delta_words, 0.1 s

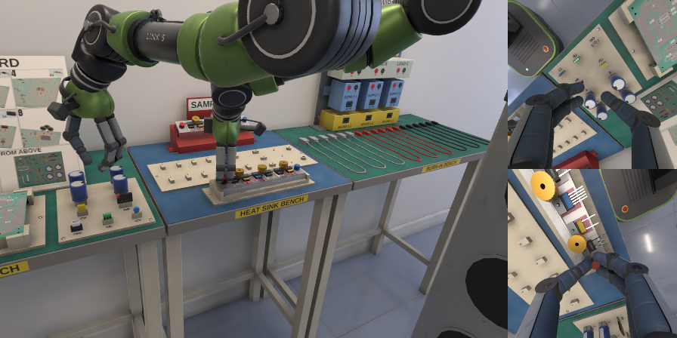R -42 344 673, 0 100 0, 14 0 -99, 3, tips 0 -9 145, 12 9 146, -12 12 146. L -277 279 574, 0 100 0, -96 0 28, 24, tips 0 21 145, 12 -20 146, -12 -20 146. Base. Camera 392, 3 43 90, 100 -7 0

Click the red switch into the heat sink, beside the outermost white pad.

R down 4 close 3t500510496i500492497m500492497 L right 0 open 1t500500500i500501500m500501500 B500500500
